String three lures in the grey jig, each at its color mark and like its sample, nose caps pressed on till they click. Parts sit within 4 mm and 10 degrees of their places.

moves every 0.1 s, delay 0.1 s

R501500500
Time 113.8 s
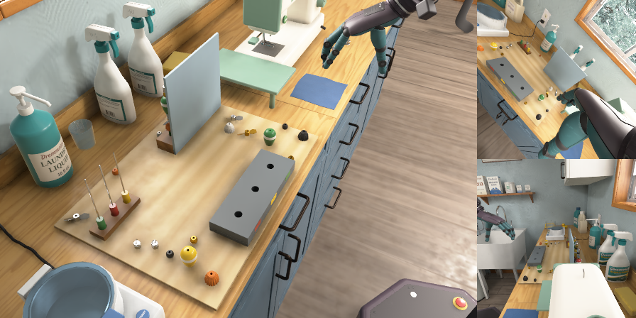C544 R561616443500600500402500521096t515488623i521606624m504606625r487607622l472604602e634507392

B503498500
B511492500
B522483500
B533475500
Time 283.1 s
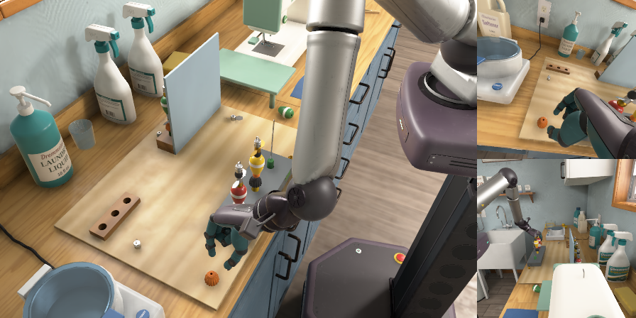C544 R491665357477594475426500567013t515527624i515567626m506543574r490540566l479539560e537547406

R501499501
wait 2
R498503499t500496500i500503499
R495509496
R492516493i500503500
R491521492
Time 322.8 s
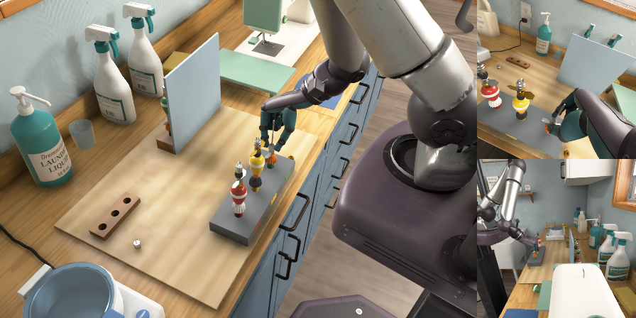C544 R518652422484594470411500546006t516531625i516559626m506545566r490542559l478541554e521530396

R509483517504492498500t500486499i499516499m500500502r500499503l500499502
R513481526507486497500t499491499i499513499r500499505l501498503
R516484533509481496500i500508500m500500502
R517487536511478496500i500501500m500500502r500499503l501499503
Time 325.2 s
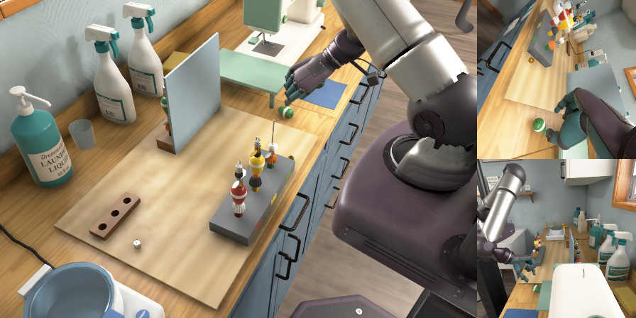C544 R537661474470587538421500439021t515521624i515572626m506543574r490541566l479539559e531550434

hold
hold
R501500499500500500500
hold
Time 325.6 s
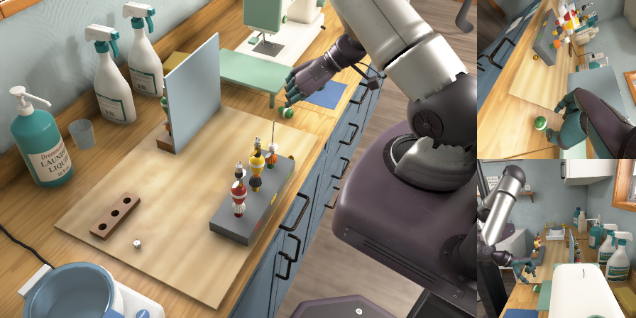C544 R537663475469587539422500438021t515521624i515572626m506543574r490541566l479539559e532550435

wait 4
R500499499
hold
hold
R500502499501500501500t500497500i500502500
R500504499504500503500
R500509500507500506500
R499513501511500509500
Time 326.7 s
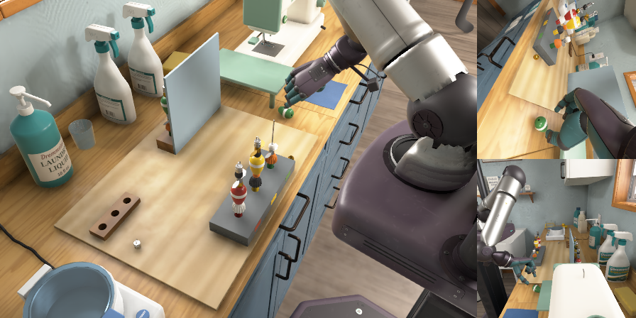C544 R537664475466584543422500438025t515519624i515574626m506543574r490541566l479539559e532551436

R498518503514500511500e508519518
R497521504515500512500
R496523505514500511500
R496523506511500508500
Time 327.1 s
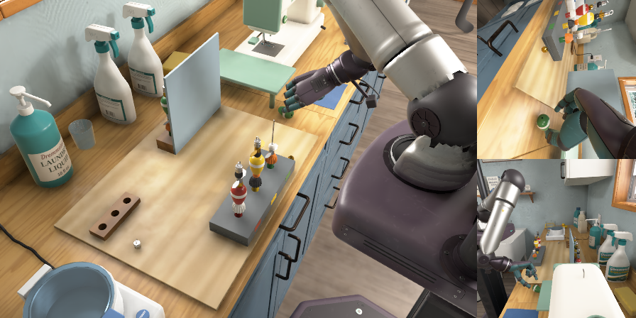C544 R535669477458574553422500438025t515519624i515574626m506543574r490541566l479539559e535557442

R495521506507500505500
R495517506
R496511504
hold
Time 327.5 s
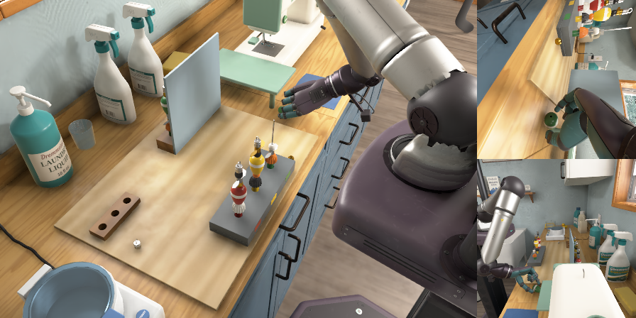C544 R534675479455569557422500438025t515519624i515574626m506543574r490541566l479539559e536563445

hold
hold
R501500499
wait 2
Rt500505501i500494500
hold
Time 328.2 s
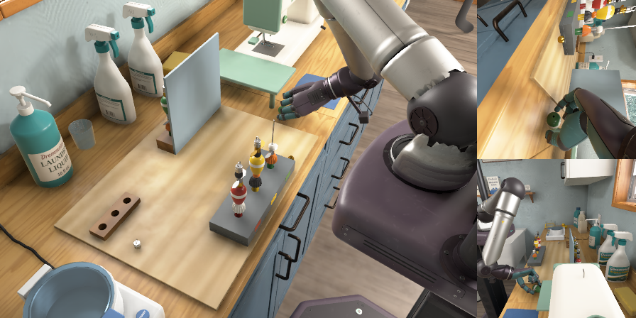C544 R533675479455568557422500438021t515521625i515572626m506543574r490541566l479539559e536564445

Rt500505500i500494500
Rt500506500i500494500
Rt500506500i500494500
Rt500503499i500496499
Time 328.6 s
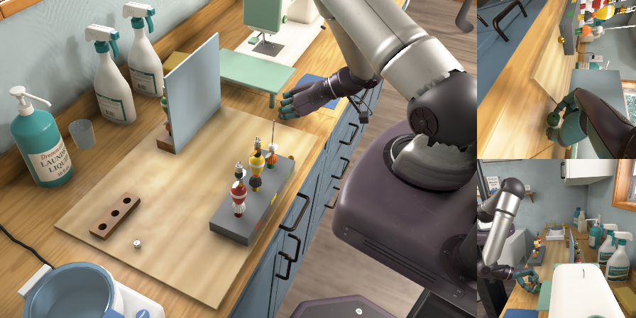C544 R534675479455568557422500438016t515524625i515568626m506543574r490541566l479539559e536564445

Rt501507498i501493498m500500498r500500498l500500498
Rm500500497r500500497
Rt501509498i501492498m500500497l501500497
Rt500509498m500500497r500500497
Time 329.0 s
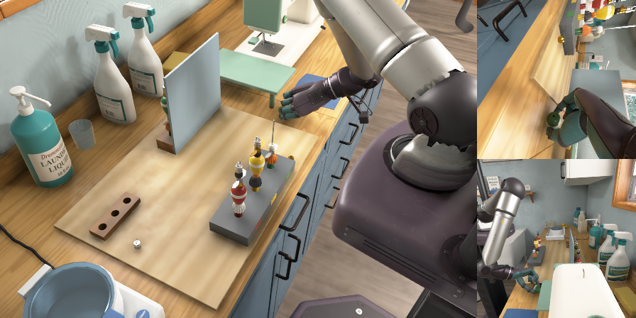C544 R534675479455568557422500438015t515525625i515567626m506544572r490540563l478539557e536564445

R501496498m500500497r500500497l501501498
R501490495499501500500i501492498m500500497l500500498
R498483489497505498500m500500497r500501497l500500498
R493479481494510496500
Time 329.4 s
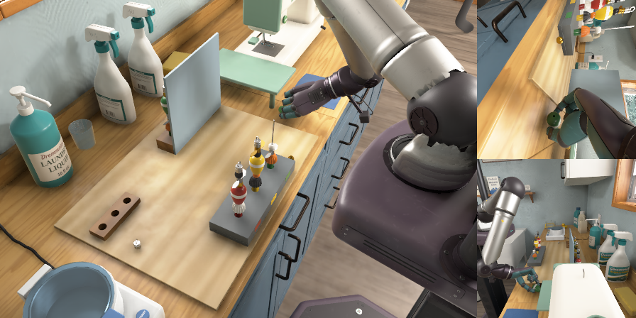C544 R534673478456569557421500439015t515525624i515567626m506544568r490541560l479540554e536562444

R488479475491515494500m500501498l500501499
R484481471489518493500
R481484470487520493500
R480487469486520493500
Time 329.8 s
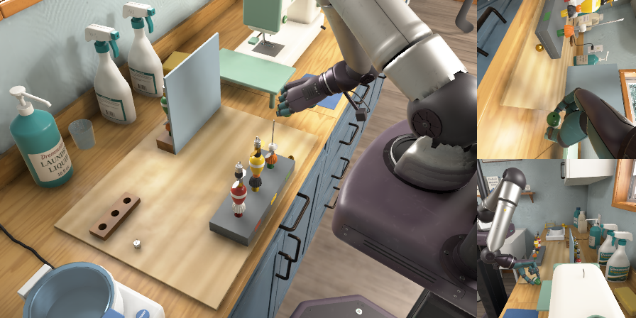C544 R530668471470577556412500453016t515525624i515567626m506545566r490541559l478541553e531551434

R480487469485520494500
R481487470485520494500
R483484472484520495500
R484482473483519496500
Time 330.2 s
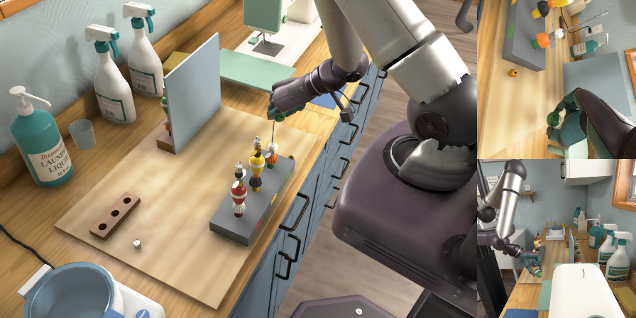C544 R524664460488588546403500475016t515525624i515567626m506545566r490541559l478541553e528540422

R487478474481518496500
R490474475480517497500
R493469478479515498500
R496466480479514498500e524466468
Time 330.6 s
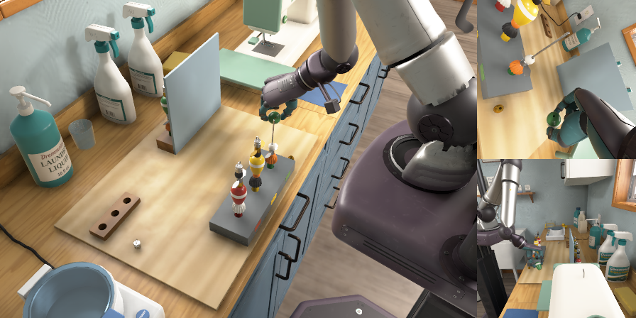C544 R521658453497595530400499490016t515525624i515567626m506545566r490541559l478541553e532529411

R498465483478513499500e524471472
R499467486477513500500
R500472489477514501500
R501477492477514501500
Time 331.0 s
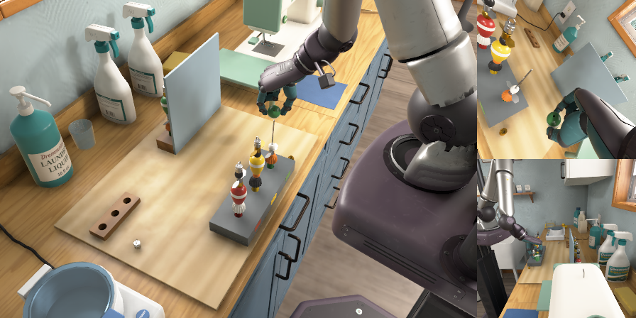C544 R520647447499600505400499506016t515525624i515567626m506545566r490541559l478541553e538521404

R501479493477514502500
R501478492477513503500
R502475489477512504500
R503471486477512504500
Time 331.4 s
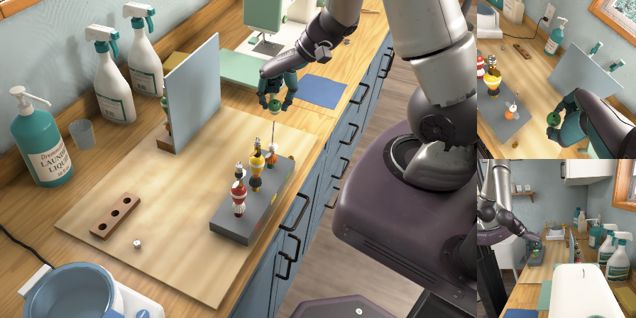C544 R520642444496599484402499518015t515525624i515567626m506545566r490541559l478541553e541519403

R504469483477512505500
R504467480477512506500
R504466478477511507500
R503468476478510507500
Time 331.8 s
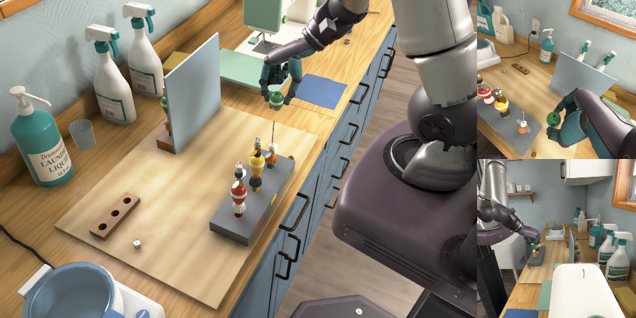C544 R521632438487592462405500531015t515525624i515567626m506545566r490541559l478541553e546516400

R502474476481508507500
R500483478486506505500
R499491483491504504500
hold
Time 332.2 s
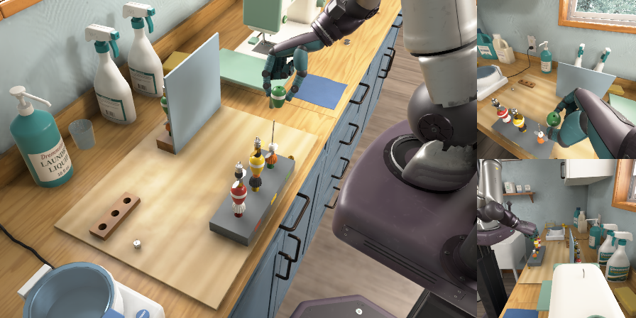C544 R520625431479583449407500538015t515525624i515567626m506545566r490541559l478541553e550514398

hold
hold
R501500499499500500500
hold
hold
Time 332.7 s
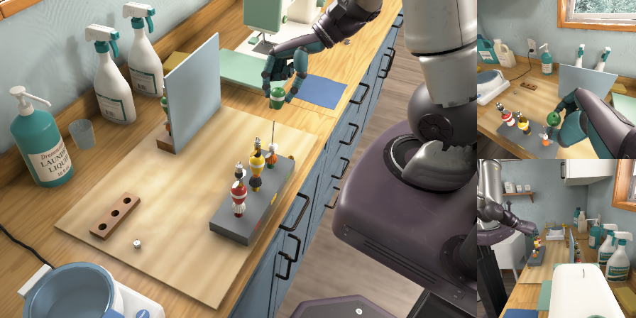C544 R520625429478582447408500538015t515525624i515567626m506545566r490541559l478541553e550514398

hold
R500501493501500501500
R498502487502500501500
R497503481503500502500
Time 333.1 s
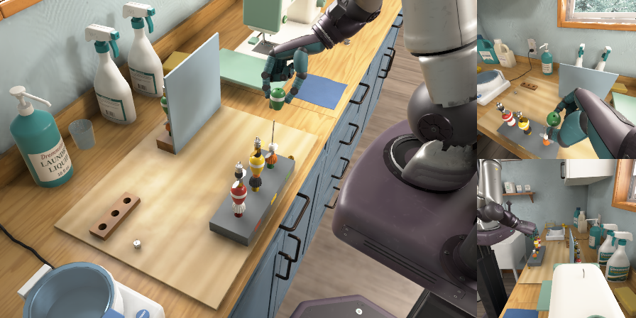C544 R519625427477582448408499538015t515525624i515567626m506545566r490541559l478541553e550513398

R497503479504500502500
R498504484
R499505490
R500507496
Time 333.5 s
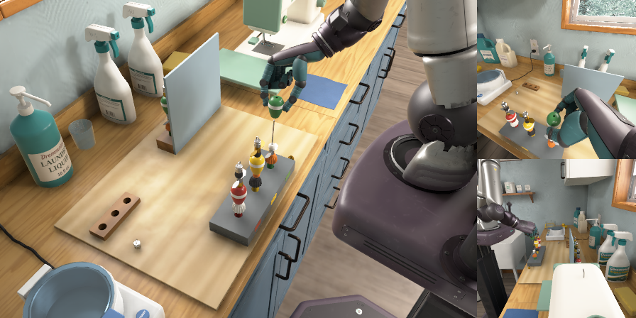C544 R519626423476583450408496538015t515525624i515567626m506545566r490541559l478541553e552512395

R500508499
R501510500
R501512500
R501520499
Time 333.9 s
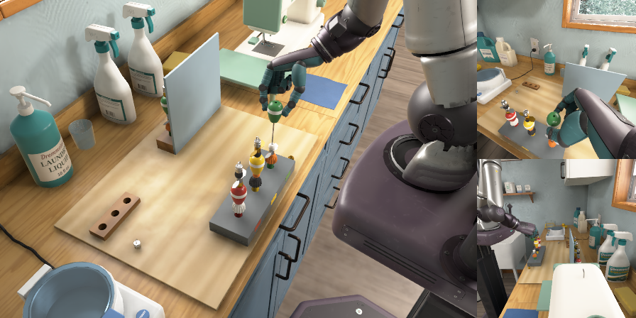C544 R518629423476583450408496538015t515525624i515567626m506545566r490541559l478541553e549514397

R501529499
R501536499
R501538500
R501532500
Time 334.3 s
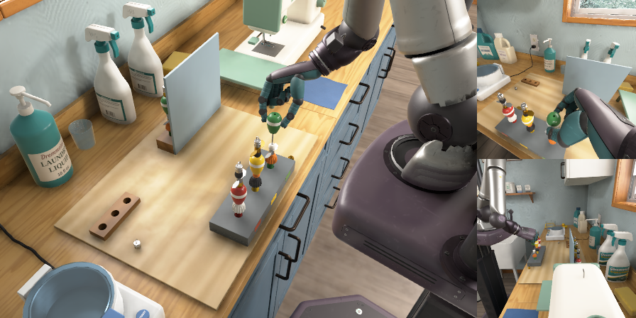C544 R518640423476583450408497538015t515525624i515567626m506545566r490541559l478541553e542520406

R501524500
R501514499
hold
hold
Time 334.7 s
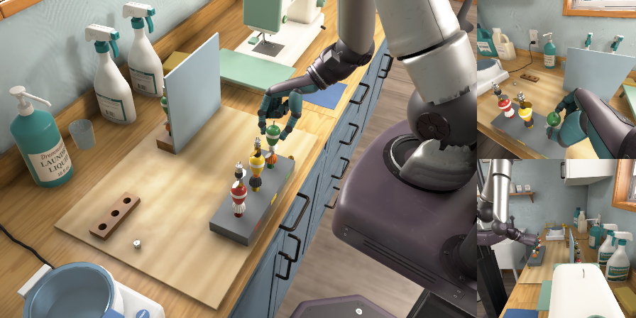C544 R518645423476583450408496538015t515525624i515567626m506545566r490541559l478541553e539525412

hold
hold
R501499500t500506499i501493499
R502498501t500502500i500498500
R503495503t500499500i500501500
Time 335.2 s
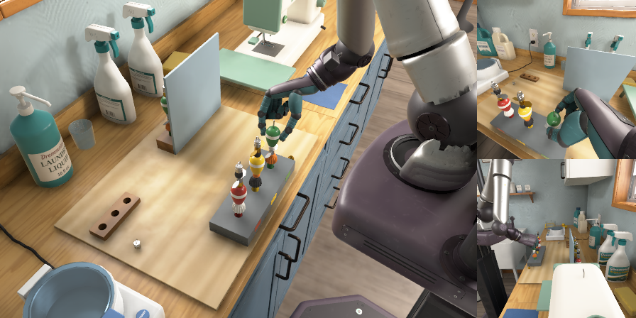C544 R518645423476583450408496538016t515525625i515567626m506545566r490541559l478541553e539525412

R505492507500501500500t500497500i500503500
R506495515501503499500t500495500i500505500
R509502522501505499500t500495500i500506500m500500502r500500502l500499502
R517516526501508498500t500498500i500504500m500499505l500499504
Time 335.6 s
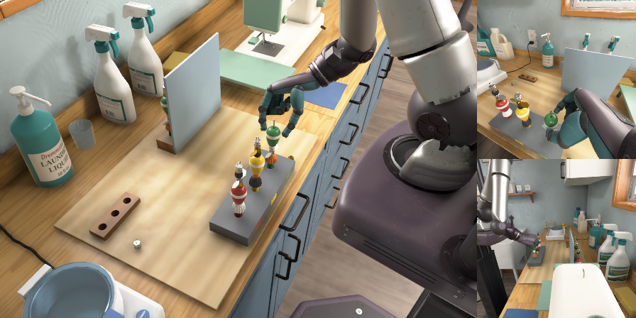C544 R520644426475584451409497541023t515520625i515573626m506545566r490541559l478540554e540524412

R526529527501511498500m500500506
R537538525502513497500m500500505r500500502l501499504
R543541522502514497500m500500503e499539548
R541542520502514497500m500499502r500500502l501500502
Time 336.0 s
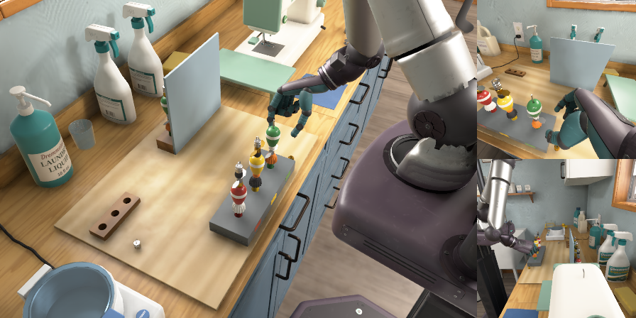C544 R530655435471585456415499553024t515520625i515574626m506544573r490541562l479539559e539533424

R534542519502512497500r500500502
R521536513502509498500r500500502
R511529505501505498500r500500502
R504518500
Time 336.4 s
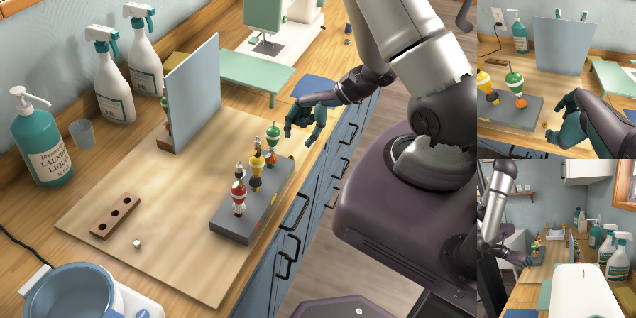C544 R536665440469586460420500560024t515520625i515574626m506543574r490541564l479539560e539544435

Rr500499501
Rr500499501
hold
hold
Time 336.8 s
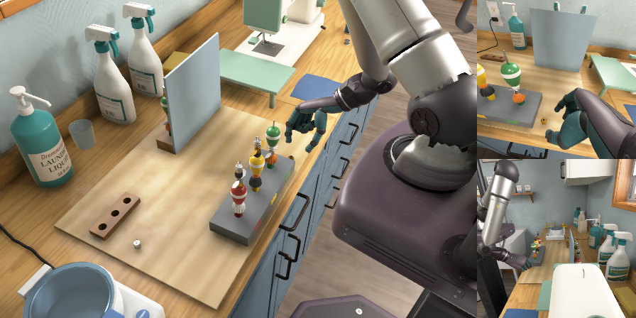C544 R536668439470587460421500561024t515520625i515574626m506543574r490540566l479539560e539546437

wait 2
R498502497t500506500i500493500
R495505494
R491511490t500506500i500493500
R490515488t500502499i500496499
R491517488t500506499i500492498m500500499r500500499l500500498
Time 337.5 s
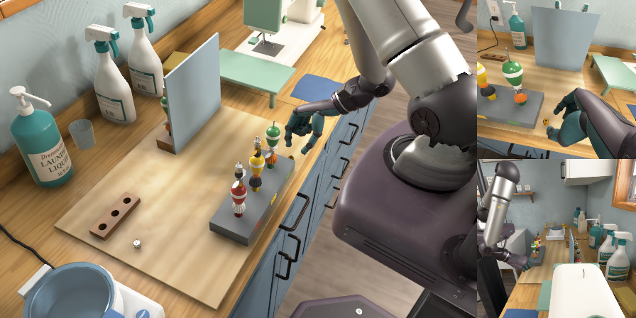C544 R534670437470587460421500561013t515526624i515567626m506543574r490540566l479539560e538548437

R493516490t500502500i500499500m500500501r500500501l500499500
R496511493r500500501l500500501
Rl500500501
hold
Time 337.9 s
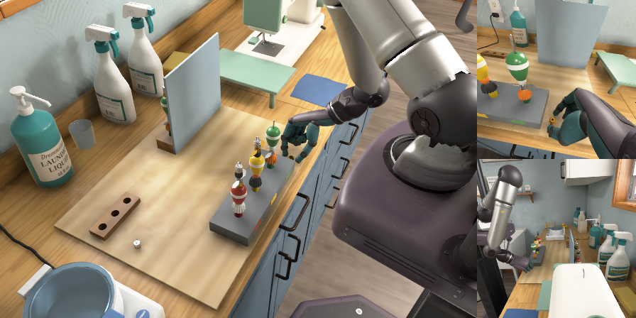C544 R532674435470587460420500561011t515528624i516565626m507543575r490540566l479539560e536552439

hold
hold
Rt500506500i500494500
hold
Rt500505500i501493500
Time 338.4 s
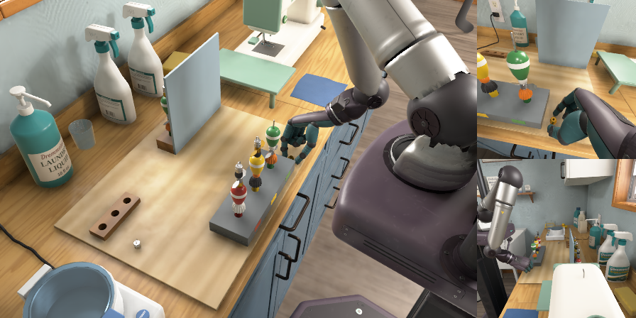C544 R532674435470587460421500561005t515532625i515561626m507543575r490540566l479539560e536552439

Rt500505500i501493500
Rt500504499i501494498m500500499r500500499
Rt501506498i501493497m500500497r500500497l501500497
R501499499
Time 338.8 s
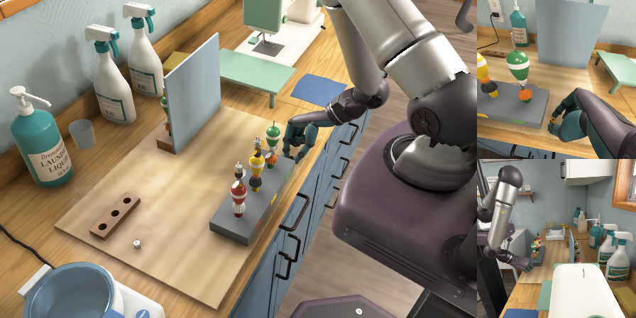C544 R532674435470587460421500561003t515533625i516559626m507543574r490540565l479539559e536552439

R500493499500501500500i500495498m500500497r500500497
R500483499t500506498m500500497r500500497l500500497
R498467497500502500500
R495451495500504500500m500500497r500501497l500501498
